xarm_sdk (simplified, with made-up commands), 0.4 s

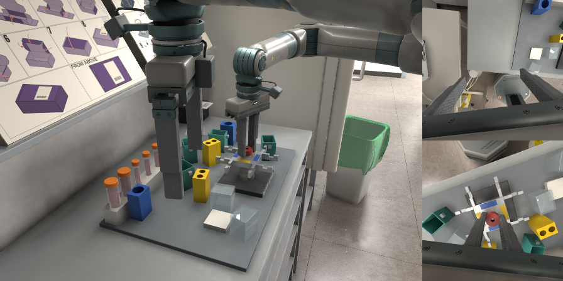R 568 -238 1020, 0 0 -100, 65 76 0, 31. L 635 203 1231, 0 0 -100, 0 -100 0, 128. Base. Camera 523 620 1484, 15 -88 -45, -99 -16 -2
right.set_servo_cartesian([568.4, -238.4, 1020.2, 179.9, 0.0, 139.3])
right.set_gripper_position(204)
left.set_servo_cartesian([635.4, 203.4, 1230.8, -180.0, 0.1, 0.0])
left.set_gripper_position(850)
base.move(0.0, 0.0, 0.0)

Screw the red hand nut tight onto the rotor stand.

right.set_servo_cartesian([567.4, -238.0, 1021.1, 180.0, -0.1, 88.5])
right.set_gripper_position(138)
left.set_servo_cartesian([635.1, 203.6, 1230.9, -180.0, 0.1, 0.0])
base.move(0.0, 0.1, 0.0)
